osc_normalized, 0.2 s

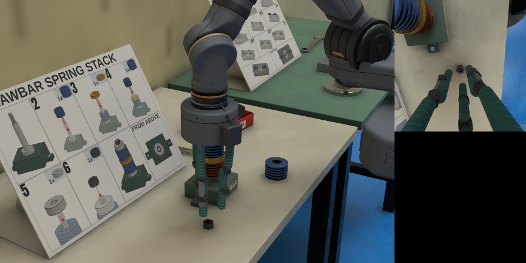R 385 315 54, 0 1 -100, -81 -59 0, 34. Camera -71 1151 631, 45 -79 -41, -87 -50 0

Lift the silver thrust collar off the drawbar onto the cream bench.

[0.001, -0.003, 0.276, 0.000, 0.000, 0.000, 0.06]
